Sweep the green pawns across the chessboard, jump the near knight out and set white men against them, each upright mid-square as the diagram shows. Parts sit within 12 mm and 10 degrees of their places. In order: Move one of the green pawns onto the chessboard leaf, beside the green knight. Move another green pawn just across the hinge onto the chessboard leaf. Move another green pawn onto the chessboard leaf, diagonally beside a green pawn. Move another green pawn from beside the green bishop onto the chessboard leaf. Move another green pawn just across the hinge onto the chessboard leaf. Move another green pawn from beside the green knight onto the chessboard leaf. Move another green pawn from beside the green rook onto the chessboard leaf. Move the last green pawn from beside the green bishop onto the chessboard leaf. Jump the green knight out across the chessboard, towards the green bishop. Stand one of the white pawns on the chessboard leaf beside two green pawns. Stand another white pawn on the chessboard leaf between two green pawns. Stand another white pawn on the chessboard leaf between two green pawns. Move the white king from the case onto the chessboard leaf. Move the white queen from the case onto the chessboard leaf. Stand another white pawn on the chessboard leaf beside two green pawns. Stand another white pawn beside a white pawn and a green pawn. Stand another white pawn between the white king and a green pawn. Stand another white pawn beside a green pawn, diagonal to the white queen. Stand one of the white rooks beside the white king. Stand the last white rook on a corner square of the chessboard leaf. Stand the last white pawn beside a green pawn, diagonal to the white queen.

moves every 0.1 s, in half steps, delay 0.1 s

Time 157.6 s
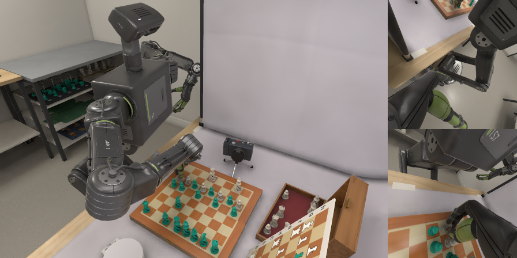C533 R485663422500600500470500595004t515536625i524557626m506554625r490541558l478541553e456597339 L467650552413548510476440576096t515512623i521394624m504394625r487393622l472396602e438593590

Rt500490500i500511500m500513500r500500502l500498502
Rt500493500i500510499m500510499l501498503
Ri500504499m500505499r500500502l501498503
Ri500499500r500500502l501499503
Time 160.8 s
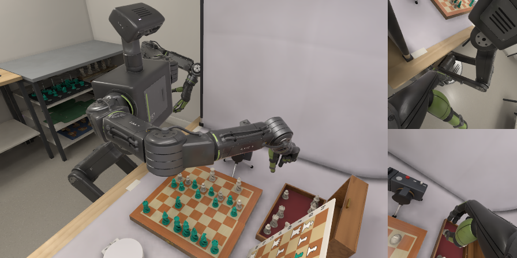C533 R569641405499600500567501574023t515528625i524565626m506566625r490540566l479539559e486586358 L467650552413548510476440576096t515512623i521394624m504394625r487393622l472396602e438593590

R550578488499518497500
R528568493501510498500
R512556494500504500500
R502530496
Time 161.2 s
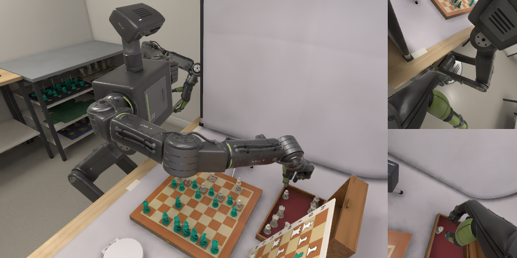C533 R581656402499600501576500565023t515528625i524565626m506566625r490540566l479539559e493594364 L467650552413548510476440576096t515512623i521394624m504394625r487393622l472396602e437593590

R498510499
R498500499499500497500
hold
hold
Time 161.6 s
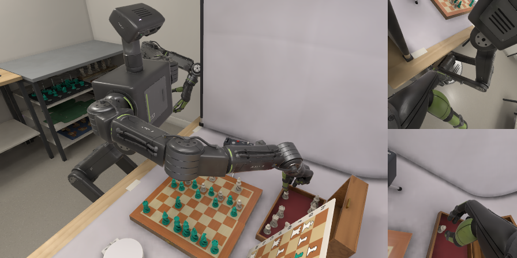C533 R581660402499600500577500564023t515528625i524565626m506566625r490540566l479539559e493597365 L467650552413548510476440576096t515512623i521394624m504394625r487393622l472396602e437593590

hold
hold
R496498498
hold
hold
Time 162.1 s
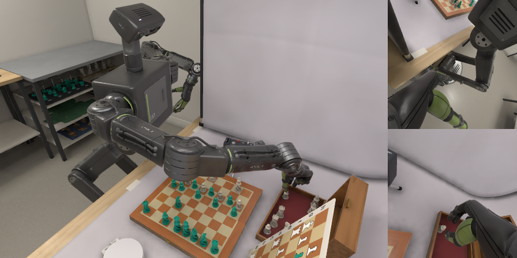C533 R581660402500600500577500564023t515528625i524565626m506566625r490540566l479539559e493597365 L467650552413548510476440576096t515512623i521394624m504394625r487393622l472396602e437593590

hold
R496512500 Le504490502
R495524502
R496530500
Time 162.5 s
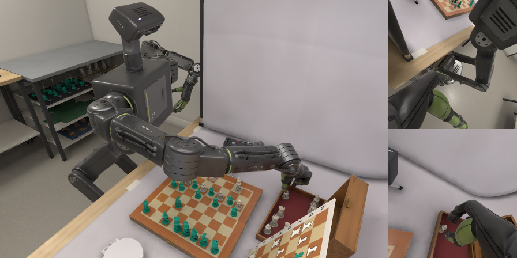C533 R580662402500600500577500564023t515528625i524565626m506566625r490540566l479539559e493597364 L467650552413548510476440576096t515512623i521394624m504394625r487393622l472396602e438592590

R497530501
R498520499
R498514499
R499506497
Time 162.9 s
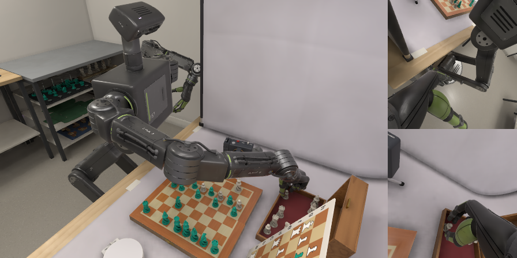C533 R580667403500600500577500564023t515528625i524565626m506566625r490540566l479539559e493600365 L467650552413548510476440576096t515512623i521394624m504394625r487393622l472396602e438592590

hold
hold
Rt500506500i500494500m500495500
hold
Rt500506500i500494500m500495500
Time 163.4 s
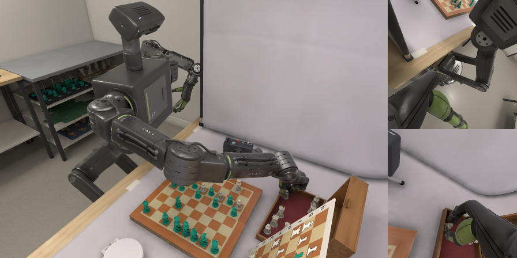C533 R580668403500600500577500564017t515531625i524562626m506564625r490540566l479539559e493600365 L467650552413548510476440576096t515512623i521394624m504394625r487393622l472396602e438592590

Rt500506500i500494500m501495500
Rt500506500i500494500m501495500
Rt500506499i500493499m500495500
Rt501504498i499498499m500499499
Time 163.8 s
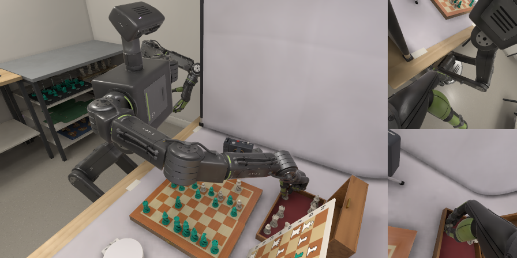C533 R580668403500600500577500564006t515536625i524555626m507558626r490540566l479539559e493600365 L467650552413548510476440576096t515512623i521394624m504394625r487393622l472396602e438592590

Rt501508497i499498499m499497498r500500498l500501498
R500494500t501508497r500500497l501500497
R500478500i499497499m500496498r500500497l501501497
R496456498500502500500m500495498r500500497l501501497
